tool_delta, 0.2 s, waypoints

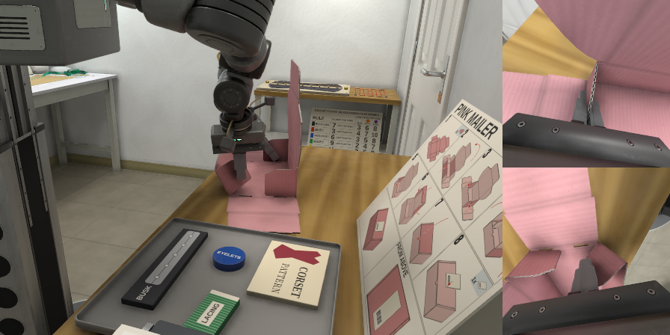R -14 328 839, 8 96 27, -99 9 -4, 0. L 76 362 1072, 63 77 -5, -9 1 -100, 2. Base. Camera 383, 1 35 94, 100 -3 0

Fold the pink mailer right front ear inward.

R544505477499494504540 L495501507499496501498 B500500500
